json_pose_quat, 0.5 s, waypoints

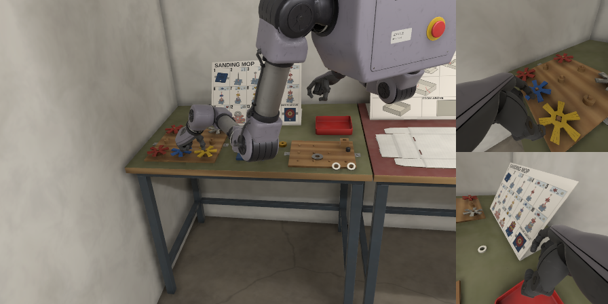R 600 -199 907, -8 40 -91, 99 10 -4, 21, tips 15 22 109, 23 71 110, 5 44 74, -11 40 66, -27 37 59. L 560 363 851, 28 -30 -91, -66 -75 4, 36, tips 15 -12 125, 24 -82 126, 5 -43 74, -11 -40 66, -27 -38 59. Base. Camera -692 608 1494, 84 -25 -47, -34 -94 -10
{"right": {"position": [0.600, -0.199, 0.907], "rotation": [0.167, -0.658, -0.724, -0.123], "gripper": 0.021, "thumb": [0.015, 0.022, 0.109], "index": [0.023, 0.071, 0.110], "middle": [0.005, 0.044, 0.074], "ring": [-0.011, 0.040, 0.066], "little": [-0.027, 0.037, 0.059]}, "left": {"position": [0.560, 0.363, 0.851], "rotation": [0.092, 0.917, -0.339, 0.188], "gripper": 0.036, "thumb": [0.015, -0.012, 0.125], "index": [0.024, -0.082, 0.126], "middle": [0.005, -0.043, 0.074], "ring": [-0.011, -0.040, 0.066], "little": [-0.027, -0.038, 0.059]}, "base": [0.000, 0.000, 0.000]}

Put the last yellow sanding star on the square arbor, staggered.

{"right": {"position": [0.598, -0.196, 0.906], "rotation": [0.168, -0.658, -0.724, -0.123], "index": [0.022, 0.071, 0.110], "little": [-0.027, 0.038, 0.059]}, "left": {"position": [0.558, 0.366, 0.850], "rotation": [0.092, 0.917, -0.339, 0.187], "thumb": [0.015, -0.011, 0.125]}, "base": [0.007, -0.025, -0.033]}
